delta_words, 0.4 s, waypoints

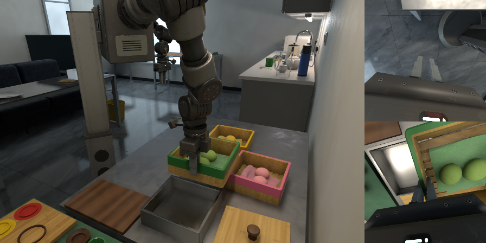R 35 410 613, 1 100 2, 45 -2 89, 9. L -128 326 1483, -1 100 0, -65 -1 -76, 16. Base. Camera 548, 0 38 93, 100 1 0

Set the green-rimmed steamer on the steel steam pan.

R left 55 down 9 near 86 close 9 L right 0 B500500500
